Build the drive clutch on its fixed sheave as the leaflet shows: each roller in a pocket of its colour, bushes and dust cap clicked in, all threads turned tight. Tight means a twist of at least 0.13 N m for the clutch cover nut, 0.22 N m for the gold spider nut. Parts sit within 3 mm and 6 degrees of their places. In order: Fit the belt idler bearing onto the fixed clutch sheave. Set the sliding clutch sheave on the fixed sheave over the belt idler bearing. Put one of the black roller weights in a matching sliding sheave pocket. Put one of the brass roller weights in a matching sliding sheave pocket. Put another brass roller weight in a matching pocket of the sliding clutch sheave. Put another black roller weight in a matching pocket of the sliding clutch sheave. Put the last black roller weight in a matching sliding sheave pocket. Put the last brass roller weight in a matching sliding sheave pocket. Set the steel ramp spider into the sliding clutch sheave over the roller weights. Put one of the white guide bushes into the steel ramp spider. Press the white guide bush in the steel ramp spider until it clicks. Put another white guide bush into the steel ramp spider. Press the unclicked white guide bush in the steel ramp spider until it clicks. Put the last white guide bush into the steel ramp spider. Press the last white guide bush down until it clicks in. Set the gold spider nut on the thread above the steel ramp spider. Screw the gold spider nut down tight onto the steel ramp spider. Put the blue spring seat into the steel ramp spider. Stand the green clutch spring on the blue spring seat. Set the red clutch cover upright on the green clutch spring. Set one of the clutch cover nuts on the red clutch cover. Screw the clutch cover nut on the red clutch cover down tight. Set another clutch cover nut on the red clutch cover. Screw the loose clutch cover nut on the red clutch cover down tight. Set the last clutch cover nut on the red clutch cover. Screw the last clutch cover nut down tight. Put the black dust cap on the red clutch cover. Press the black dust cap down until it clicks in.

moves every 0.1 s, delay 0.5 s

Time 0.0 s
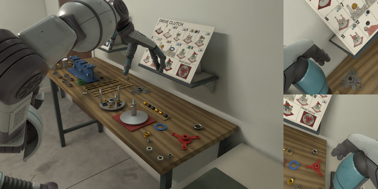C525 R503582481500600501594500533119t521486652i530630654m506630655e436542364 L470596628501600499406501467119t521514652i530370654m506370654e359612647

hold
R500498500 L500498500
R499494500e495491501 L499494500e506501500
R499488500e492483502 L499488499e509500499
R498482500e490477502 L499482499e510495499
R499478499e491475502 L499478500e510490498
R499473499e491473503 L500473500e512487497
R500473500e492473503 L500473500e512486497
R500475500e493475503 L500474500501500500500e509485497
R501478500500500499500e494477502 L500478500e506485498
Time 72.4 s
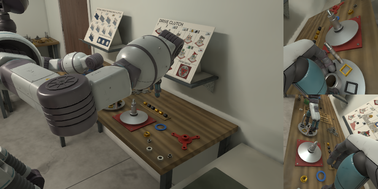C525 R518608489500600500488499599054t522521653i534595655m509595654e461567373 L457666581501600499408501538040t522473653i534412654m509413654e336635648

Lt500493499i499502499m500505499
Lt501482497i499507498m500510497
Lt501481496i499508498m500510497
Lt502478495i499510497m500511496
Lt502475493i498512496m499513495
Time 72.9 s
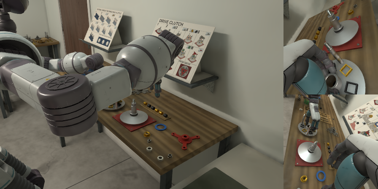C525 R518608489500600500488499599054t522521653i534595655m509595654e461567373 L457666581501600499408501538037t522473653i534418655m509415655e336635648

Lt502473493i498513496m499514495
hold
L500498500
L500490500
L502479498e507490505
L508466492500495499500t503470491i498514496m500515494e519488503
L513457484500490500500t503466489i497516495m500517493
L518455477500487500500t504462487i497518494m499519492
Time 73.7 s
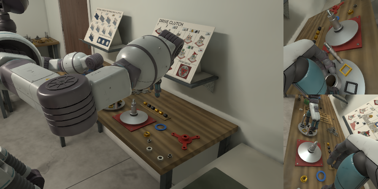C525 R518608489500600500488499599054t522520653i534595655m509595654e461567373 L457666581501600499408501538033t521471653i534418654m508417654e336635648

L521455474501485500500m499519492
L523459473501484500500
L524461471501484499500
L526465468500484499500
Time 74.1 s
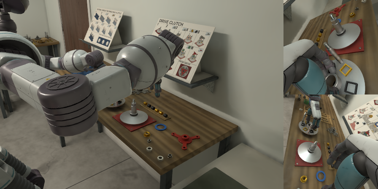C525 R518608490500600500488500599054t522521653i534595655m509595654e461567373 L459657580501600499406501534032t522470653i534418654m509416654e343632648

L528470465500483500500
L530477462501482500500
L532485460501483500500e556489463
L532494460501484499500e549482468
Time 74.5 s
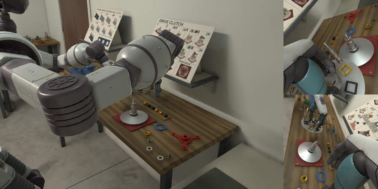C525 R518608489500600500488500599054t522521653i534595655m509595654e461567373 L468641570501600500401501514032t522470653i534418654m508417654e363629643

L530500464501485499500e543468479
L523503472501488499500e533464488
L516503481500492500500e523470493
L508501490500496500500e511483497
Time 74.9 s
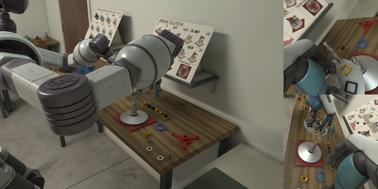C525 R518608490500600500488500599054t522521653i534595655m509595654e461566373 L479630555501600500401501489032t522470653i534418654m508417654e387626630

Le504493500
L499497500500500499500
hold
hold
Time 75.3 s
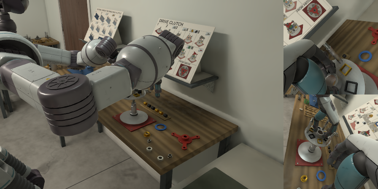C525 R518608489500600500488500599054t522521653i534595655m509595654e461566373 L491631542501600501404501471032t522470653i534418654m508417654e401613623

hold
L501504498500501501500
L501510496501502501500
L500516497501502501500
